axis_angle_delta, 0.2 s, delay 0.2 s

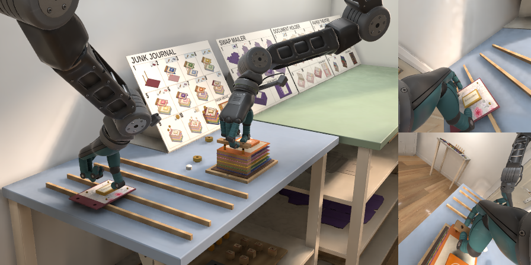R 119 -10 77, -1 0 -100, -31 95 1, 7, tips 19 31 107, 18 61 108, 7 45 63, -10 43 55. L 215 319 32, 0 0 -100, -96 -28 0, 33, tips 16 -13 109, 16 -80 110, 6 -43 74, -10 -40 66. Base. Camera -704 787 496, 74 -60 -32, -63 -78 0

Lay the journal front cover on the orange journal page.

right position: 0.0 -0.1 -1.3; gripper: 0.0; thumb: 0.0 0.3 -0.1; index: 0.1 -0.6 -0.2; middle: 0.0 0.0 0.0; ring: 0.0 0.0 0.0
left position: 0.0 0.0 -0.4; gripper: 2.6; thumb: 0.0 -0.5 -0.3; index: 0.1 0.5 -0.2; middle: 0.0 0.0 0.0; ring: 0.0 -0.1 -0.1
base: 0.0 0.0 0.0
